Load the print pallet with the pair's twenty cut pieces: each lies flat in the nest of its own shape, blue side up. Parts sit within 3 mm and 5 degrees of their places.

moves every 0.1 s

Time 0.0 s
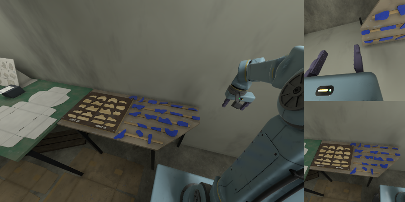C544 R598597342500600501403500524072e563520274 E514545

hold
B500500503
B500500509
B500500519
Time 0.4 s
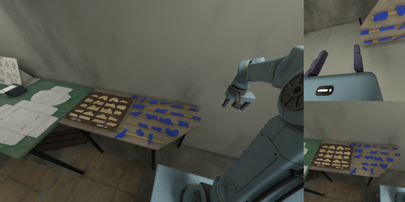C544 R598597342500600501403500524072e563520273 E514545

B500500529
B500500539
B500500547
B500500554
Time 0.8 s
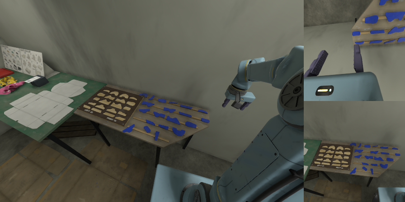C544 R598597342500600500403500524072e563520274 E514545

B500500561
B500500567
B500500572
B500500576
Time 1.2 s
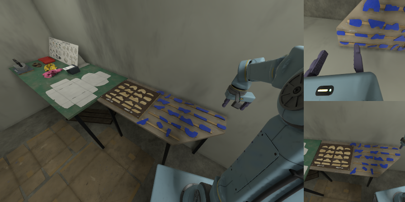C544 R598597342501600500403500524072e564520273 E514545

B500500580
B500500580
B500500581
B500500580
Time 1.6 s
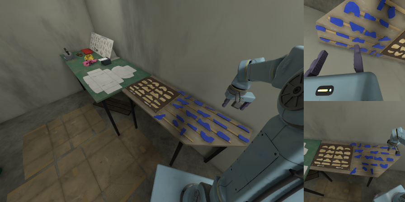C544 R598597342501600500403500524072e563520274 E514545

B500500579
B500500576
B500500571
B500500565
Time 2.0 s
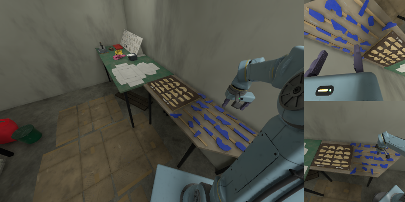C544 R598597342501600500403500524072e564520273 E514545

B500500559
B500500552
B500500544
B500500535
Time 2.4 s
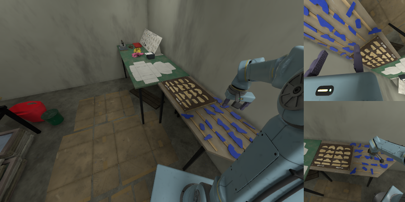C544 R598597342501600500403500524072e564520273 E514545

B500500526
B500500517
B500500508
hold
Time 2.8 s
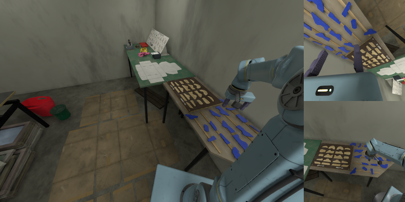C544 R598597342501600501403500524072e563520274 E514545

hold
hold
R500504500e500504500
R500512500e500512500
R500521500e500519501
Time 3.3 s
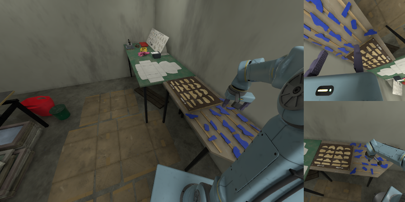C544 R598598342500600501403500524072e563520274 E514545

R500525500e500521501
R500525500e501521501
R500522500e500521500
R500518500e500521499
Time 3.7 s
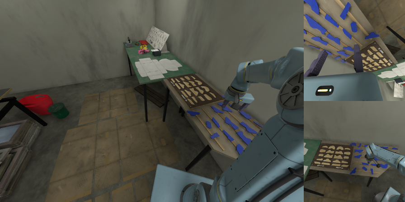C544 R598599342500600500403500524072e563519274 E514545

R500511500e499518498
hold
hold
hold
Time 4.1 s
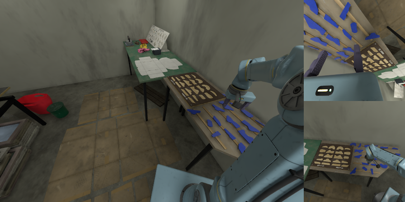C544 R598597342501600501403500524072e563520273 E514545

hold
hold
E493499
E471495
E439490
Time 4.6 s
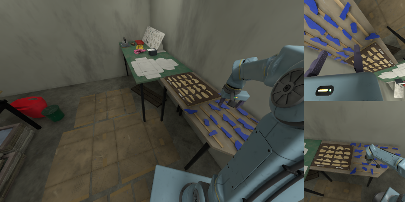C544 R591598348500600501402500518072e560520277 E511544

E407485
E387482
E383481
E399484
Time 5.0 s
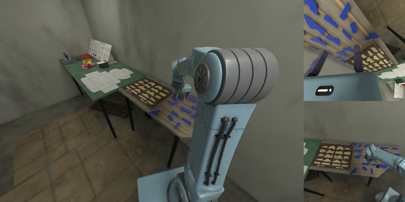C540 R538599372500600501402500478072e538522295 E488540

E431489
hold
hold
hold
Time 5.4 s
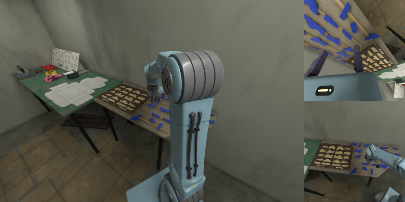C538 R504600376500600501410500456072e521522301 E474538

hold
hold
hold
R499511502499500500468
R497523504498501501500
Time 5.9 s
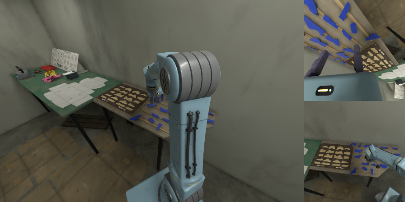C538 R503603377500600500411500455064e521523303 E474538

R495536506496502502500
R495543507495502503500
R494548509495502503500
R494547509495502503500
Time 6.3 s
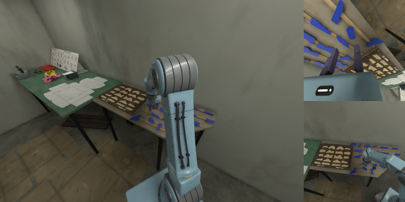C538 R500622380496600492409493458040e516527314 E474538

R494544508495502503500
R495541507496502502500
R496540505497502502500
R498537504498502501500
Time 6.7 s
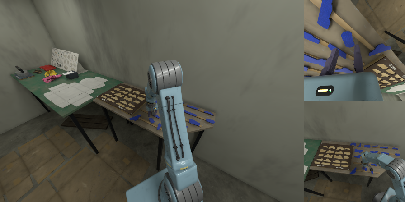C538 R498640383492599486409487461040e512535329 E474538

R499522502
R499507500500500500500
hold
hold
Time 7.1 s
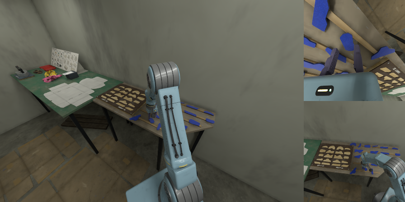C538 R498643383492599486408487462040e511537332 E474538

R499510501500500501500
R498519503
R498519503500499501500
R499512501
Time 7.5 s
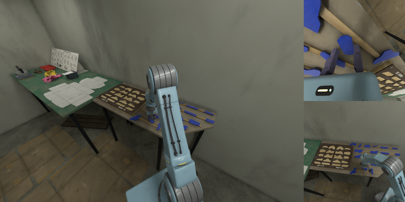C538 R497650384491599486409486461040e511540336 E474538

R501507499
R500504500
hold
hold
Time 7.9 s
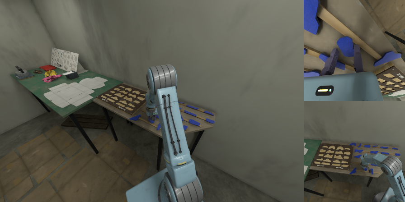C538 R497651384491599486409486461040e511541337 E474538

R500500500500500500489
hold
hold
hold
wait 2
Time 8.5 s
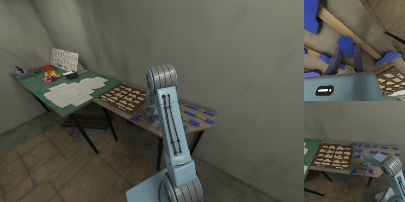C538 R497651384491599486409486461032e511541337 E474538

R500493500
R499486501
R495478508501498500500
R490474517502495500500
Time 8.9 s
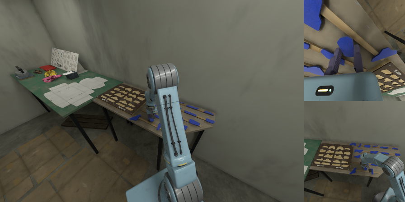C538 R496646386491599487409486460032e511539335 E474538

R483481528503491499500
R477491536504488499500
R472499542504486498500
R472501545505486498500
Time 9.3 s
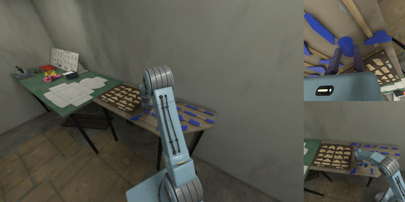C538 R489640398494599490416490447032e507544340 E474538

R470502547505485499500
R471502547505485499500
R471502546505485498500
R471503545505486498500
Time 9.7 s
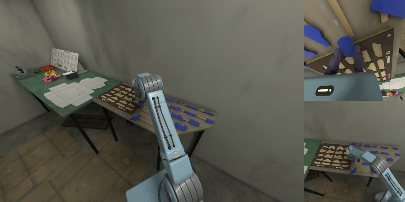C538 R474640420499600497432497427032e499558351 E474538

R474503542504487498500
R478502537503488498500
R483503528503491498500
R488503517502494499500
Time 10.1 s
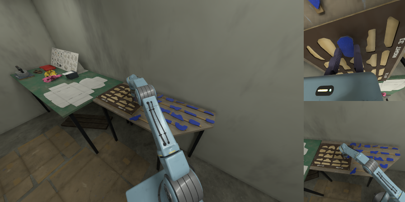C538 R465641435503600501444502417032e493576361 E474538

R494501508
hold
hold
hold
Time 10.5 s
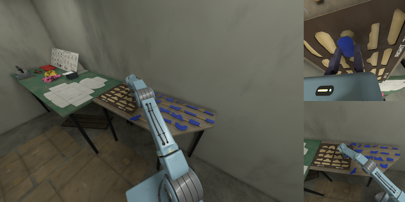C538 R463642438503600502447504415032e492579362 E474538

R500507501
R500512500
R500513500
R500508499
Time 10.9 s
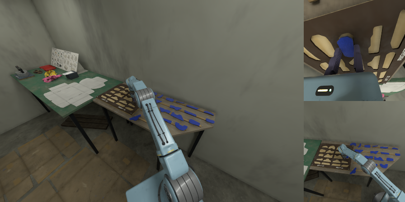C538 R463646438503600502447504415032e492581363 E474538

R500507500
R500505500
R500504500
hold
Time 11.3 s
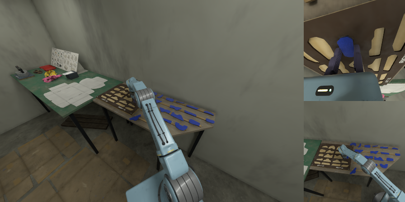C538 R463648438503600503447504415032e492581363 E474538

hold
R500502500
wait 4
R500502500500500500510
R500502500500500500505
hold
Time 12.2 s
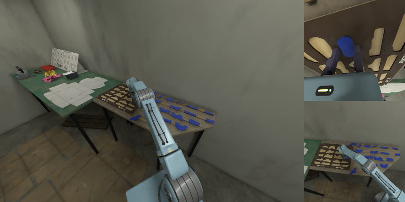C538 R463648438503600503447504415037e492581363 E474538

hold
R499502499
hold
R499501498
hold
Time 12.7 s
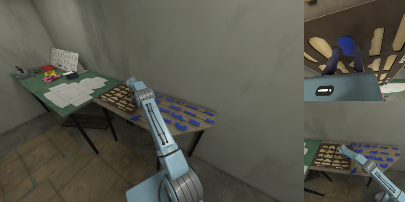C538 R463648438503600503447504415037e492581363 E474538

hold
hold
R499495500
R501489499500500500491
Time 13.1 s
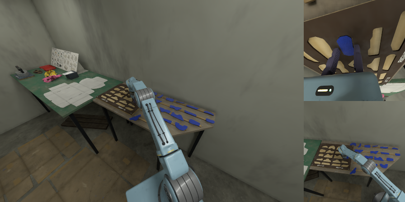C538 R463647437503600502447504415037e492580363 E474538

R508484493
R518484486
R527488478499499501500
R534493472499498501500
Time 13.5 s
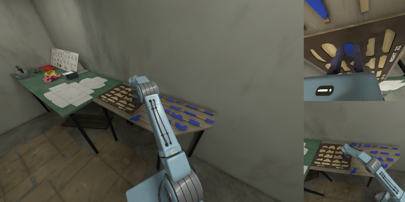C538 R472641430502600502448503415028e497568358 E474538

R541497467500498500500
R545498463500498500500
R548499460499498500500
R548500460499497500500
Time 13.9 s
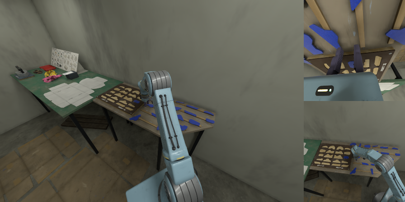C538 R491641414502600502451503413028e508550347 E474538

R547500460499497501500
R547500461499498501500
R549499460499498500500e522477474
R547500461499498500500
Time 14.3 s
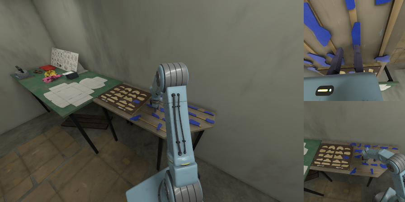C538 R512641397501600501454501411028e520539336 E474538

R543502464499498500500
R538506468499498500500
R529509476
R521511483
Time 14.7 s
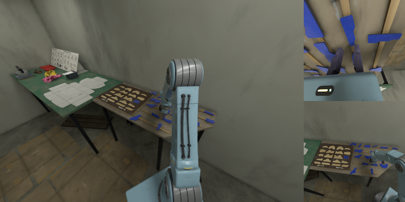C538 R527643385500600500456501410028e528533329 E474538

R511508491500499500500
hold
hold
hold
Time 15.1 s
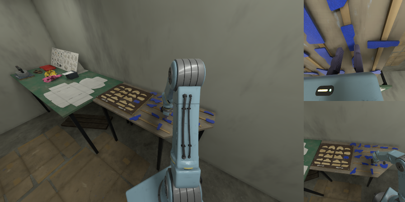C538 R529645383500600501457501410028e529533329 E474538

R500506500
R500513500
R500513500
R500510499
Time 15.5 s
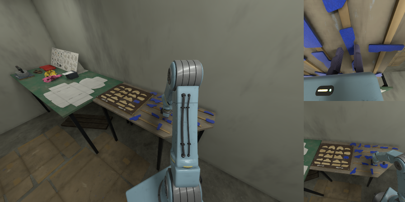C538 R529649383500600501457501410028e529535332 E474538

R499506499
R499504500
R500502500
hold
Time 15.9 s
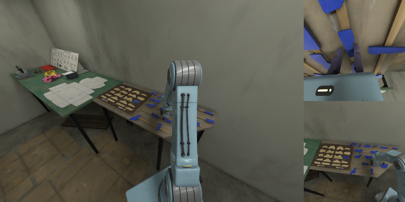C538 R529651383500600501457501410028e529536333 E474538

hold
R500500500499500500490
hold
R500500500500500500500
hold
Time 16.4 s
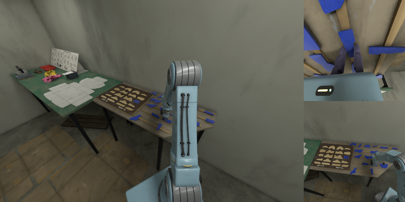C538 R529651383500600500457500410021e529536333 E474538

hold
R500500500500500500497
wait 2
R500494500
R499488501500501500500
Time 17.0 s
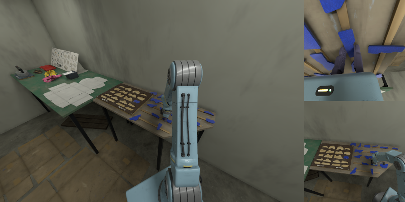C538 R529650383500600500457500410021e529535333 E474538

R495481504500508500500
R489477508500515500500
R481482512500524500500
R475491516500532500500
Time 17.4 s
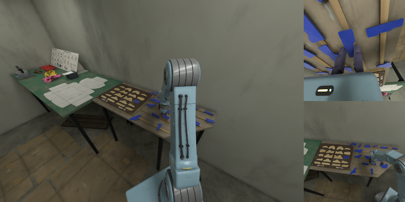C538 R523641387500600500433500426021e525533329 E474538

R471498520500537500500
R470500521500540500500
R469500521500541500500
R468500520500541500500
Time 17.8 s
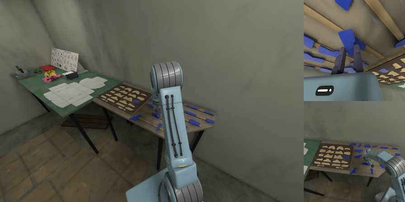C538 R509641396500600501403500476021e514537333 E474538

R468500521500542500500
R468500521500542500500
R469500521500541500500
R469500521500542500500
